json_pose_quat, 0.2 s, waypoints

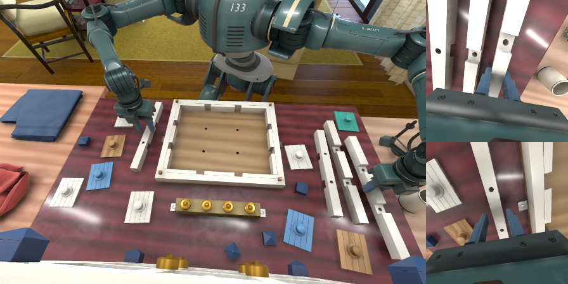R 490 -80 54, -1 0 -100, -44 90 0, 38. L 277 640 40, 0 0 -100, -54 84 1, 23. Base. Camera 691 362 599, -44 -32 -84, -56 83 -2
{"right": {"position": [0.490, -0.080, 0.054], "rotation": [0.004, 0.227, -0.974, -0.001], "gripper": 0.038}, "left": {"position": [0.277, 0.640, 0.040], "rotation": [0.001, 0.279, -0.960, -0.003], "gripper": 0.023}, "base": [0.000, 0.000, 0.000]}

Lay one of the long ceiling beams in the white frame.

{"left": {"position": [0.287, 0.611, 0.079], "rotation": [0.001, 0.274, -0.962, -0.003], "gripper": 0.000}}
